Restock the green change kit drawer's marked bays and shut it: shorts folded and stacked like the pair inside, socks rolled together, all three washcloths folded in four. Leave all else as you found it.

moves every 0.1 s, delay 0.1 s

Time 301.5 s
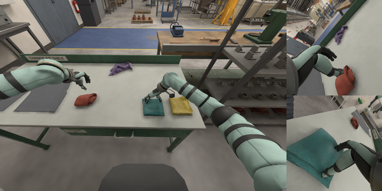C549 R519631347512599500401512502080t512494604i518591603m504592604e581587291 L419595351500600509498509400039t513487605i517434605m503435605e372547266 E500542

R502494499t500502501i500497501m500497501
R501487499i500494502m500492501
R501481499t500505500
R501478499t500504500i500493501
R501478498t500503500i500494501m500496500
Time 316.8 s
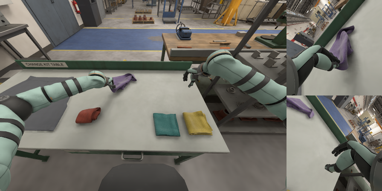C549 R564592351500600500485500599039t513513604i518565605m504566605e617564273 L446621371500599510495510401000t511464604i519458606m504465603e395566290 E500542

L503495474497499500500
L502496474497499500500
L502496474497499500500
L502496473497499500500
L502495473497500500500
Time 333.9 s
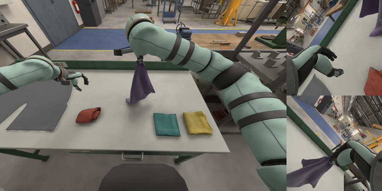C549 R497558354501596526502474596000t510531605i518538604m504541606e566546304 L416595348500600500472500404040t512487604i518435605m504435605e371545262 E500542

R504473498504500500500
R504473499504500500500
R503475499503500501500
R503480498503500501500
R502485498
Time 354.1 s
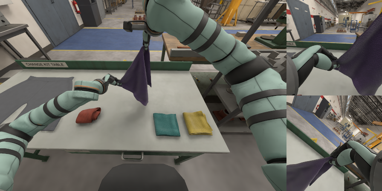C549 R504544354487595527504473596000t510531605i518538604m504541606e573541303 L468587346561570537543511410000t512466605i518458606m503459605e390584277 E500542

R509510499496500506500i495477485 L484484504496508507500
R509511498497499506500 L484483505497509507500
R508512498497499506500 L485482505496509507500
R507513498496499506500 L486481505496508508500
R506514498496499505500 L488481505496508507500i496527484
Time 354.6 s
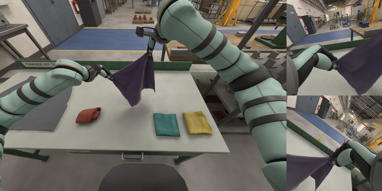C549 R508551354476595521506480598000t510531605i518538604m504541606e580548301 L459579349555581522526509404000t512466605i518458605m503459605e382569276 E500542

R505513498497500505500 L490481505496508507500
R503512498497500506500 L491481504497508507500
R501511497497499506500 L493483504497508506500
R500510498497499505500 L494485504497507506500
R500509498497499504500 L495486503497506506500
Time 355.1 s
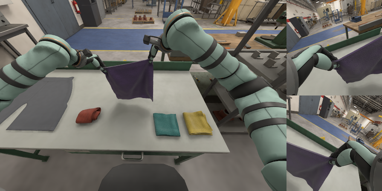C549 R509559353466593515506487599000t510531605i518538604m504541606e584556299 L453570352547588509510505401000t512466605i518458605m503459605e381559278 E500542

R500508498497499504500 L496488503498505505500
R500506499498500504500 L497489502498505504500
R500505499499500503500 L498491501498505504500
R499503498499500502500 L498492501499503503500
R500502498499500502500 L499494500499502502500
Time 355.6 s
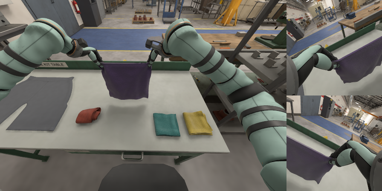C549 R508563353460591511506491599000t510531605i518538604m504541606e585560298 L451565353539592501500501400000t512466604i518458605m503459605e383554281 E500542

hold
R501499499e497506500 L500498499500501501500
Re497505500
hold
hold
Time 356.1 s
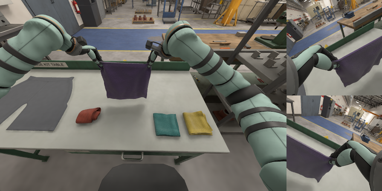C549 R508564353458590510506492599000t510531605i518538604m504541606e585563298 L450564354537593499498500400000t512466604i518458605m503459605e384553282 E500542

hold
hold
hold
hold
hold
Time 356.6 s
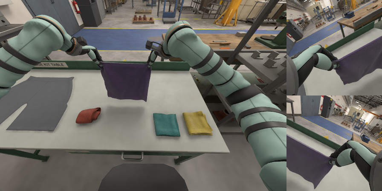C549 R508564353458590510506492599000t510531605i518538604m504541606e585563298 L450564354537593499498500400000t512466604i518458605m503459605e384553282 E500542

hold
hold
hold
hold
hold
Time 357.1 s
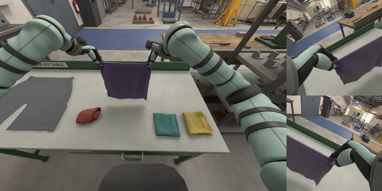C549 R508564353458590510506492599000t510531605i518538604m504541606e585563298 L450564354537593499498500400000t512466604i518458605m503459605e384553282 E500542

hold
hold
hold
hold
hold
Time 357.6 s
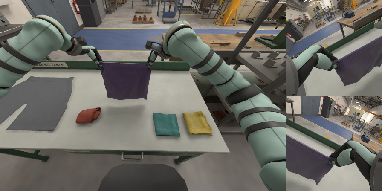C549 R508564353458590510506492599000t510531605i518538604m504541606e585563298 L450564354537593499498500400000t512466604i518458605m503459605e384553282 E500542

hold
hold
hold
hold
L501498499
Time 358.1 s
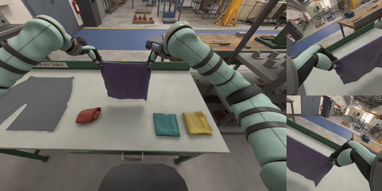C549 R508564353458590510506492599000t510531605i518538604m504541606e585563298 L450564354537593499498500400000t512466604i518458605m503459605e384553282 E500542

R502499500 L502498500 B499501500
R503499501 L503498501 B498502500
R504498501 L503498502 B497503500
R504497502 L503498503 B496504500
R505498504 L504498503 B494505500
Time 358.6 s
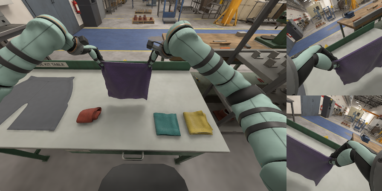C549 R509564354458590510506492599000t510531605i518538604m504541606e585563298 L452564355537593499498500400000t512466604i518458605m503459605e385553283 E500542

R506498505 L505498504 B493505500
R507498505 L507498506 B493506500
R508499507 L508498507 B492507500
R508499508 L508498508 B491508500
R509498508 L508498508 B490508500
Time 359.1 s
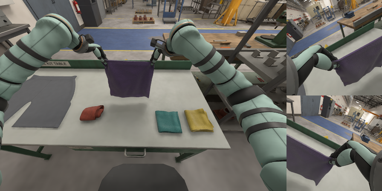C549 R512564358458590510506492600000t510531605i518538604m504541606e586563298 L455564359537593499498500400000t512466604i518458605m503459605e389553287 E500542

R509498508 L508498509 B489509500
R510498509 L510497509 B489509500
R511498510 L510498509 B489510500
R511499511 L510499511 B488510500
R510499511 L510498511 B487510500
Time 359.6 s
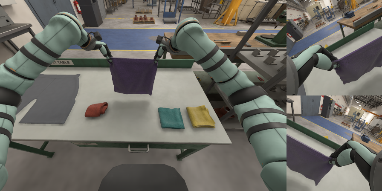C549 R518564364458590510506492600000t510531605i518538604m504541606e587563298 L460564365537593499498500400000t512466604i518458605m503459605e395553293 E500542

R511498510500500500500 L510498510 B488511500
R512497510 L511497510 B488511500
R511498511 L511498511 B488510500
R511499511 L510499511 B487510500
R511498510 L510498510 B488510500
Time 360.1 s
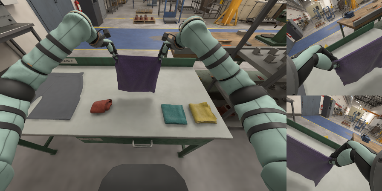C549 R524564370458590509506492600000t510531605i518538604m504541606e588563298 L466564371537593499498500400000t512466604i518458605m503459605e403553298 E500542

R510497509 L510498509 B488510500
R510498510 L510498510 B489510500
R509499509 L509498509 B489509500
R509499508 L508499508 B490509500
R509499508 L508498508 B491508500
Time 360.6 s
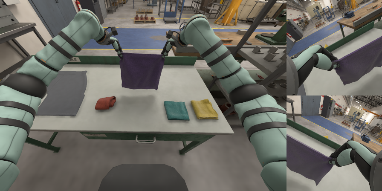C549 R529564376458590509506492600000t510531605i518538604m504541606e588562298 L472564377537593499498500400000t512466604i518458605m503459605e411552301 E500542

R508498507 L507498507 B492507500
R507498506 L506499506 B492506501
R506498505 L506498505 B493506500
R505498504 L505498504 B494505500
R504498503 L504498503 B495504500
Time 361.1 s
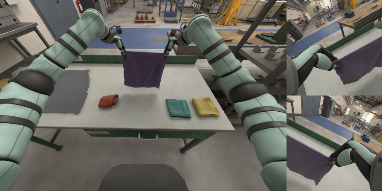C549 R533564380458590509506492600000t510531605i518538604m504541606e587561298 L476564382537593499498500400000t512466604i518458605m503459605e416551303 E500542

R504498502 L503498502 B496503500
R503498501 L502498501 B497503500
R502499500 L502498500
L500498499
hold
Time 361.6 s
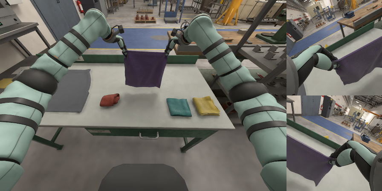C549 R534564382458590510506492600000t510531605i518538604m504541606e586560298 L477564383537593499498500400000t512466604i518458605m503459605e419551304 E500542

R501498499
hold
hold
hold
hold
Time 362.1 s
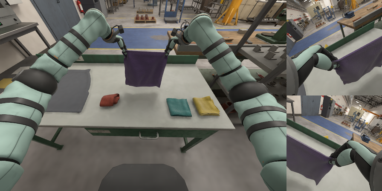C549 R534564382458590510506492600000t510531605i518538604m504541606e586560298 L477564383537593499498500400000t512466604i518458605m503459605e418551304 E500542

hold
hold
hold
hold
hold
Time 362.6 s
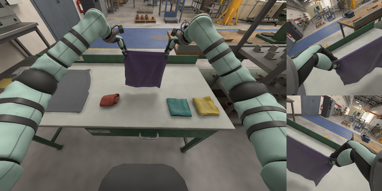C549 R534564382458590510506492600000t510531605i518538604m504541606e586560298 L477564383537593499498500400000t512466604i518458605m503459605e418551304 E500542

hold
hold
hold
R499500497 L499500497
R497502496 L498502495501500500500
R495504493500500499500 L495505493502499500500
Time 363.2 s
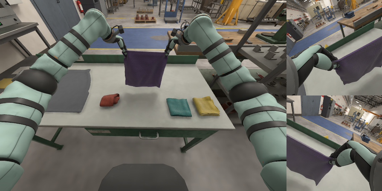C549 R534564382458590510506492600000t510531605i518538604m504541606e586561298 L477564383537593499498500400000t512466604i518458605m503459605e418551303 E500542

R493507491500500498500 L492508491502499500500
R492511488500500498500 L491510488503499500500
R492513486500500498500 L491513486503499499500
R493513485500499498500 L493514484503499499500
R495513484500499498500 L496513484503499500500
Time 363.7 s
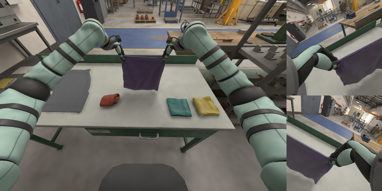C549 R530570377461592510506492599000t510531605i518538604m504541606e587564296 L473570378537593505500505400000t512466604i518458605m503459605e409556300 E500542

R498512484500500498500 L498513484502499501500
R500513483 L500513483501499501500
R501513483501500499500 L500512483501500501500
R500512483501500498500 L500512482501500502500
R500512482501500498500 L500513482
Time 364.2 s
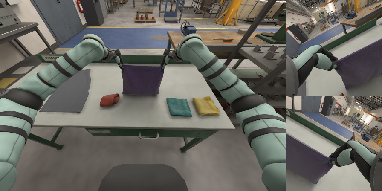C549 R529578369464593511505491599000t510531605i518538604m504541606e592570293 L472578370536593510502510400000t512466604i518458605m503459605e402562295 E500542

R500512481 L500512482501500501500
R500512481501501499500 L500512481501500502500
R500511481501501498500 L500512481501500502500
R501511481 L500511481501500501500
R500511481501500499500 L500511480501500501500
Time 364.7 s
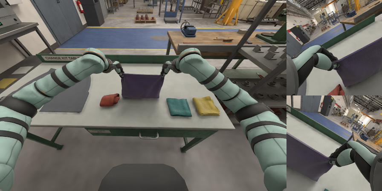C549 R528586359468594513506488599000t510531605i518538604m504542606e597576288 L471586360533594512502512401000t513466604i518458605m503459605e397567291 E500542

R500511480501500498500 L500511481500499502500
R500511480 L500510481500499502500
R500511481500500499500 L501510481
R500510481500500498500 L501510481500501501500
R500510481 L500511480500501502500
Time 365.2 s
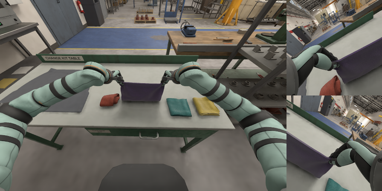C549 R528593349470594515506486599000t510531605i518538604m504542606e601581283 L471593350531594514503513401000t513466604i518458605m503459605e393570287 E500542

R500510481500500499500 L500510480
R500510480 L500510480500500501500
R500509480499500498500 L500509480500500502500
R500509480 L500509480
R501509480500500499500 L500508480500500501500
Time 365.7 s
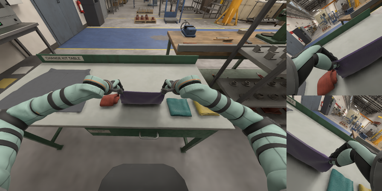C549 R528599338473595515506487599000t510531605i518538604m504542606e603584279 L471599340528595514502514401000t513466604i518458605m503459605e390574284 E500542

R501508479500500499500 L500508480500500501500
R500507479499500498500 L501507479499500501500
R500506480497499499500 L500506479497501501500
R500506480495498500500 L500506480495501501500
R500505479494498500500 L500506480494502501500
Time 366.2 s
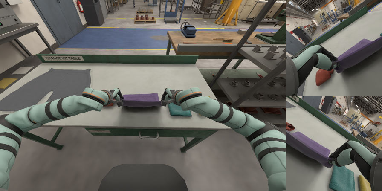C549 R528604328474596513505488599000t510531605i518538604m504542606e605588275 L471604329527596512501512401000t513466604i518458605m503459605e388577280 E500542

R500504480494498500500 L500504479494502500500
R500503482495499499500 L500503482494501500500
R500502485495499499500 L500502485495501500500
R500501490496499500500 L500501490497501500500
R500500493 L500500494498501500500
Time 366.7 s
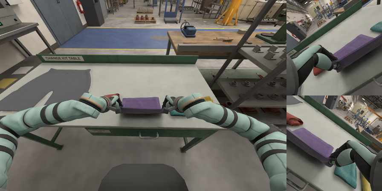C549 R528607317475597502503498600000t510531605i518538604m504541606e607587273 L471607319526597502499502400000t513466604i518458605m503459605e386576279 E500542

hold
L499498498
hold
hold
hold
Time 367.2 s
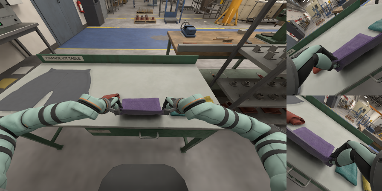C549 R528608316474597501502500600000t510531605i518538604m504542606e607587273 L470608317526597500498500400000t513466604i518458605m503459605e386576278 E500542

R500499501499499500500 L500499501499500500500
R500499504498499500500 L500499504498501500500
R500499508496499500500 L500500508495501500500
R500499512494499500500 L500500511493502500500
R500500515493498500500 L499501514492502500500
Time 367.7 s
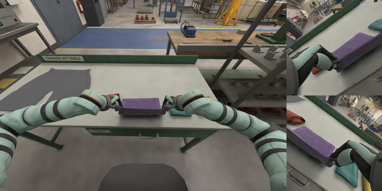C549 R528608319474597496501505600000t510531605i518538604m504541606e607586274 L471608320526596494497494400000t513466604i518458605m503459605e386575279 E500542

R500501517492498500500i495477485 L499502516491502500500
R500502517492498500500 L500502516490503500500
R500502517492498500500 L500502515491503500500
R500503516492498500500 L500503515492502500500
R500503516493498500500 L500504515493502500500
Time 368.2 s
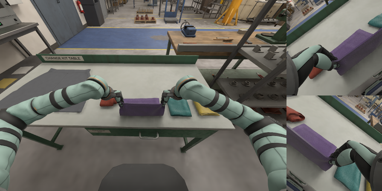C549 R527610328474594479497521598000t510531605i518538604m504542606e604583279 L471610328524594476492477403000t513466604i518458605m503459605e390573284 E500542

R500504516494498500500 L500506514494502500500
R500505515494498500500 L499507513494501500500
R500507514493498499500 L500508513494501501500
R500508514493498499500 L500508513494502501500
R500510514494498500500 L500508513494502500500
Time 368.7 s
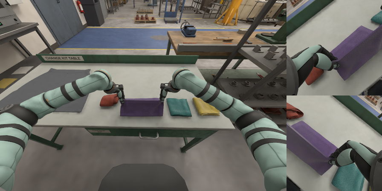C549 R527613336476591465493534594000t510532605i518537604m504542606e598582284 L471615336523590463489464407000t513466604i518459605m503459605e395573288 E500542

R501510514494498500500 L500509513494502500500
R501510513494498499500 L500509513494502501500
R500510513494499499500 L500509512495501501500
R500510513494499499500 L500510511495501501500
R500511512494498499500 L500510511495501501500
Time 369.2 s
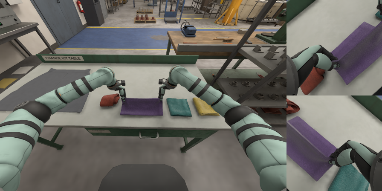C549 R528620344477585453490546588000t510532605i518538604m504542606e591582289 L471621343520585451487453413000t513465604i518459605m503459605e403575292 E500542

R500510512495499499500 L500509512495501501500
R500510512495499499500 L500510511495501501500
R500511512495499498500 L500511510496501501500
R500512511496499498500m501485491 L500510510496501501500
R500510510497499499500 L500509509496501502500
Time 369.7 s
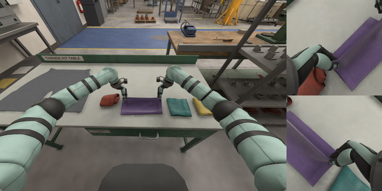C549 R528627351481580443489556582000t510532605i518537604m504542606e580581294 L471627350517580442485444418000t513465604i518459605m503459605e412576296 E500542

R501508507497499499500 L500508507497501502500
R501505504498499499500 L500505505498501501500
R500503502499499499500 L500502502
L499500500500500500500
R501498499500500500500
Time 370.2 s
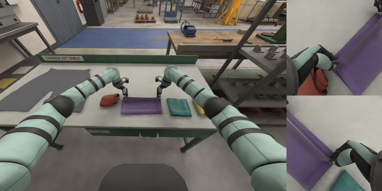C549 R528631355483577439489560579000t510532605i518537604m503542606e572580296 L471631353515577438485440421000t513465604i518459605m503459605e420576299 E500542

R501498498
hold
Rt508540476m501486491 L500498498t506463476i496525484
R501497498t506530485i497487492m501493495 L500497497t504473486i498516491m501505496
R500497497t503507496i500507501m500507499 L500497497t501496497i499496500m500492500
R500497497t502489500i500520502m500515500 Lt500514500i500487500m500484501
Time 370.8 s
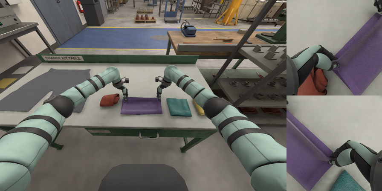C549 R528631355482577439489560579000t510532605i518538604m504542606e572580296 L471631353515577438485440421000t512465604i518458605m503459605e420577299 E500542

Rt502485500i500520501m499514499 Lt500518501i500482500m500485500
Rt502482500i498519499m499514499 Lt501519501i500484499m501486500
Rt501492500i499508499m500507500 Lt500509500i500492500m500494500
Rt500498500i499502500m500502501 Lt500502500i500499500
L500498498
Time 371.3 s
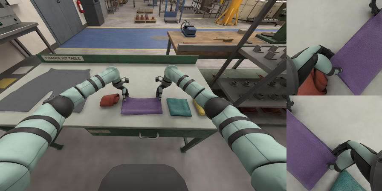C549 R528630354483577439489560579030t513518604i517561605m503560605e573580296 L471631353515577438485440421030t513483605i518439605m504440605e420577299 E500542

Rm500499500
Ri500499500 Lt500499500
hold
L500498499
R500498500502501500500 L500498501502499500500
R501498503504501500500 L500498503504499500500
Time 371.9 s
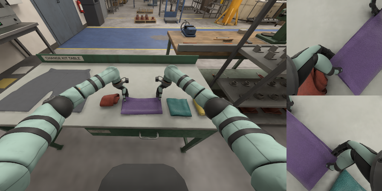C549 R528630354482577439489560579028t513519604i517560605m503560605e573580296 L471631353515577439485440421028t513481605i518440605m503440605e420576299 E500542

R501497506507501500500 L500497506507499500500
R500496508511502500500 L500496508511498500500
R500495510514503500500 L500494510514497500500
R500494510515503500500 L500493510515497500500
R500492508515503498500 L500492508515497502500
